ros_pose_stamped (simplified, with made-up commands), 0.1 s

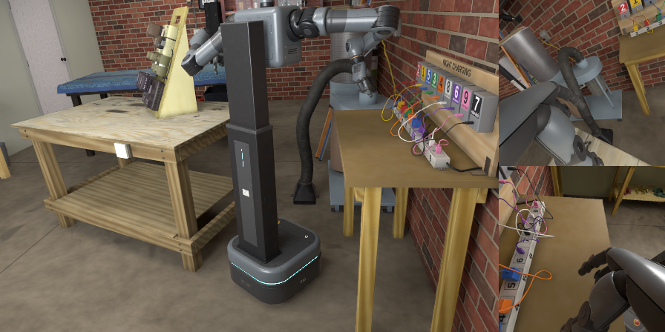R 371 -340 1065, 44 -29 -85, -89 -26 -37, 54, tips 16 -1 124, 28 94 125, 6 44 75, -13 40 67. L 180 522 1141, 9 -15 -99, -93 34 -13, 53, tips 17 1 124, 28 -94 125, 6 -43 75, -13 -40 67. Base. Camera -1184 -1218 1438, 60 70 -39, 73 -68 -8
right_pose: {position: {x: 0.3706, y: -0.3398, z: 1.0647}, orientation: {x: -0.746, y: 0.607, z: -0.272, w: 0.027}}
right_gripper: {position: 0.0537}
right_thumb: {thumb_x: 0.0164, thumb_y: -0.0015, thumb_z: 0.1239}
right_index: {index_x: 0.0279, index_y: 0.0938, index_z: 0.1253}
right_middle: {middle_x: 0.0056, middle_y: 0.0437, middle_z: 0.0749}
right_ring: {ring_x: -0.0131, ring_y: 0.0404, ring_z: 0.0665}
left_pose: {position: {x: 0.1802, y: 0.5219, z: 1.1410}, orientation: {x: 0.569, y: -0.817, z: 0.086, w: 0.005}}
left_gripper: {position: 0.0534}
left_thumb: {thumb_x: 0.0169, thumb_y: 0.0012, thumb_z: 0.1239}
left_index: {index_x: 0.0279, index_y: -0.0941, index_z: 0.1247}
left_middle: {middle_x: 0.0056, middle_y: -0.0434, middle_z: 0.0749}
left_ring: {ring_x: -0.0131, ring_y: -0.0403, ring_z: 0.0667}
base: {forward: 0.0000, left: 0.0000, turn_left: 0.000}

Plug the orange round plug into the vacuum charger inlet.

finished: true
